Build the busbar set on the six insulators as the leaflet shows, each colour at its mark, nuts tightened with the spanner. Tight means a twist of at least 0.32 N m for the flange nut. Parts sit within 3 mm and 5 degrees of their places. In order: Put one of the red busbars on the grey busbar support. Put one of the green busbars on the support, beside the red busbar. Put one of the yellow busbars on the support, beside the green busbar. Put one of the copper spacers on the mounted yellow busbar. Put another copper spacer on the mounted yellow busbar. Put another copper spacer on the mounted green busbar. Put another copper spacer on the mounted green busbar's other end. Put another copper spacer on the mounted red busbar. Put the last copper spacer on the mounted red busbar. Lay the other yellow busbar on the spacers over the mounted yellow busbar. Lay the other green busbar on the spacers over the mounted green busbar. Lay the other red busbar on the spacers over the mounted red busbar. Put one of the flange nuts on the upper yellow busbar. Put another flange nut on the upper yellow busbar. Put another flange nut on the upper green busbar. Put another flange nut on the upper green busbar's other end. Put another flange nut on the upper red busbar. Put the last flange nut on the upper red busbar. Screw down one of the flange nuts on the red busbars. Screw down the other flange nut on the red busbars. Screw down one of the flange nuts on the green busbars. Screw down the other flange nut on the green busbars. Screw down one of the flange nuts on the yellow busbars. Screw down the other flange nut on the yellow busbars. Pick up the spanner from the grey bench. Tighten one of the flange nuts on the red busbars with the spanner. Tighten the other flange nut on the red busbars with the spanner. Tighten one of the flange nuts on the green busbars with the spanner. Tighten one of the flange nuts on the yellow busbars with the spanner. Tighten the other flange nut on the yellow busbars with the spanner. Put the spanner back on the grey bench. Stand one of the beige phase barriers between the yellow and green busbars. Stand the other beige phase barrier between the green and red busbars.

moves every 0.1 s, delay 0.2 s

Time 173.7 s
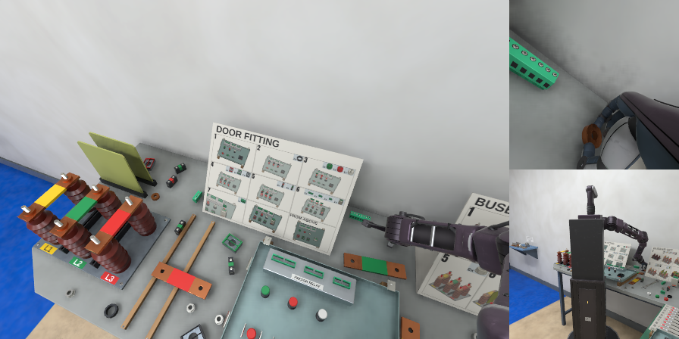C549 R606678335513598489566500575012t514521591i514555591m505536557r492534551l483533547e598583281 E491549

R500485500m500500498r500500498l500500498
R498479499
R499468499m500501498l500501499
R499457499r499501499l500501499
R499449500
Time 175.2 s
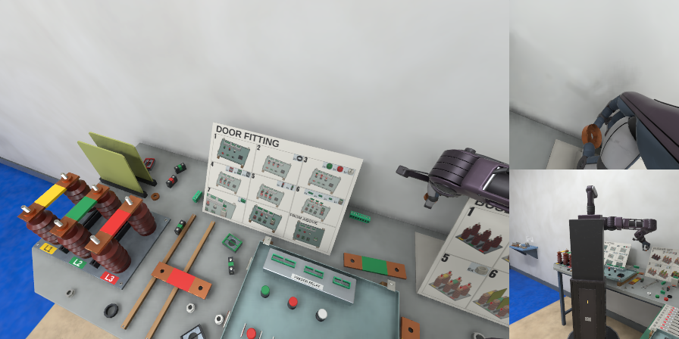C549 R606621335513599489566499575013t514521591i514555592m505537553r491535547l482535543e612556264 E491549

hold
hold
hold
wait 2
R499500500
hold
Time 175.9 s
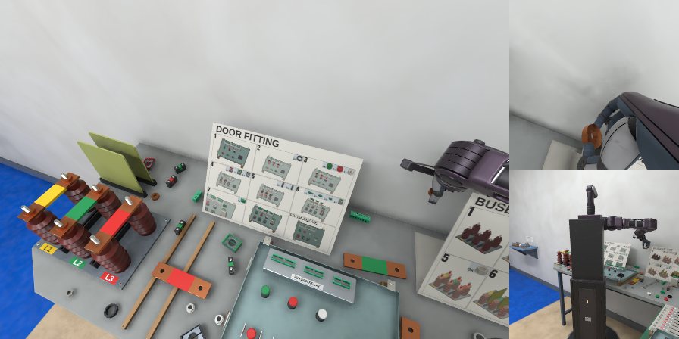C549 R606620336513598489566499575013t514521591i514555592m505537553r491535547l482535543e612556263 E491549

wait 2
R482500501500494500500
R464500503500489500500
R448500505500484500500
R442500506500482500500
R440500506500481500500e491504523
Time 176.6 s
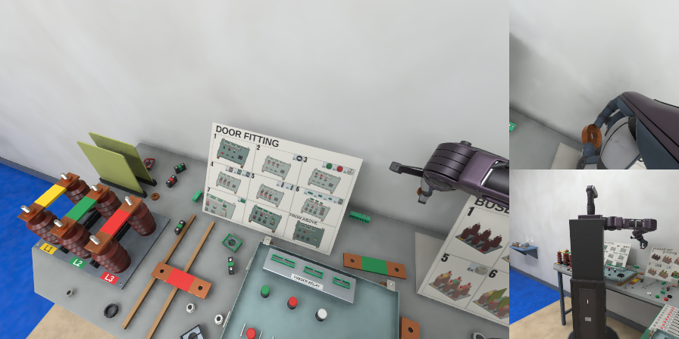C549 R595620337515598491556499583013t514521591i514555592m505537553r491535547l482535543e611557267 E491549

R440500506500481500500e488505526
R439499506500481500500
R439501505499481501500
R440500505500482501500
R439500506500481501500
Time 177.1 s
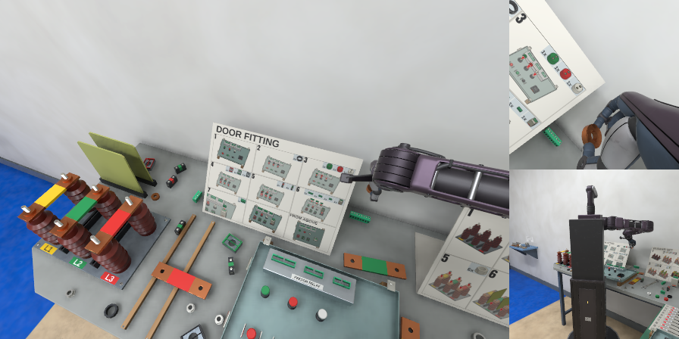C549 R562621340517598496523500597013t514521591i514555592m505537553r491535547l482535543e605561279 E491549

R439500506500481500500e476502533
R438500506500481500500e471492537
R440500505500482500500e468485537
R440500505500481500500e466482535
R441500505500481500500e464489531
